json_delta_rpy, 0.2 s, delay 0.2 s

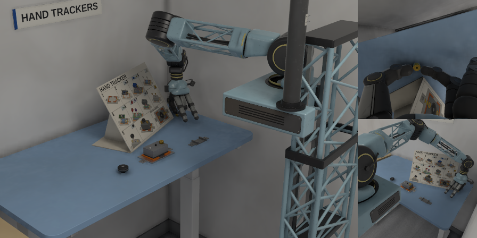R 766 -238 864, -3 1 -100, -94 33 4, 17, tips 0 -23 159, 30 124 157, 0 18 160, -30 125 157. Base. Camera -758 1565 1791, 60 -71 -38, -77 -64 0

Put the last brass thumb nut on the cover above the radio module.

{"arm": {"grip": 0.00, "thumb": {"thumb_x": 0.0, "thumb_y": 0.0, "thumb_z": -1.2}, "index": {"index_x": 0.0, "index_y": -1.2, "index_z": 1.0}, "middle": {"middle_x": 0.0, "middle_y": -2.0, "middle_z": -2.6}, "ring": {"ring_x": 0.0, "ring_y": -1.5, "ring_z": 1.4}}}
